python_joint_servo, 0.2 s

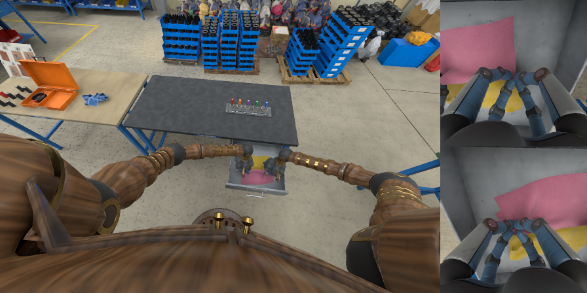R joints 58 61 -130 87 57 -52 5, 539 -295 707, 0 5 -100, 70 71 4, 13, tips 0 -10 178, 11 3 177, 0 23 175, -15 2 176. L joints 13 41 -97 71 44 -69 24, 538 -96 708, 0 -5 -100, -71 70 -4, 0, tips 0 15 176, 20 0 178, 1 -5 179, -14 2 180. Torso joints 515. Base. Camera 104 7 1743, 50 8 -86, 15 -99 0
right.servo_j([1.004, 1.058, -2.264, 1.523, 1.001, -0.909, 0.089])
right.gripper.move(0.013)
right.move_thumb(0.000, -0.010, 0.178)
right.move_index(0.011, 0.003, 0.177)
right.move_middle(0.000, 0.023, 0.175)
right.move_ring(-0.015, 0.002, 0.176)
left.servo_j([0.232, 0.713, -1.690, 1.245, 0.768, -1.198, 0.426])
left.gripper.move(0.000)
left.move_thumb(0.000, 0.015, 0.176)
left.move_index(0.020, 0.000, 0.178)
left.move_middle(0.001, -0.005, 0.179)
left.move_ring(-0.014, 0.002, 0.180)
torso.move(0.515)
base.move(0.000, 0.000, 0.000)

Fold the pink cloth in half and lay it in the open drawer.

right.servo_j([1.004, 1.060, -2.262, 1.526, 1.003, -0.912, 0.089])
right.gripper.move(0.034)
right.move_thumb(0.000, -0.028, 0.179)
right.move_index(0.028, 0.000, 0.179)
right.move_middle(0.000, 0.027, 0.179)
right.move_ring(-0.030, 0.000, 0.179)
left.servo_j([0.231, 0.715, -1.688, 1.245, 0.770, -1.201, 0.425])
left.gripper.move(0.038)
left.move_thumb(0.000, 0.031, 0.179)
left.move_index(0.030, -0.001, 0.179)
left.move_middle(0.000, -0.031, 0.178)
left.move_ring(-0.028, 0.000, 0.179)
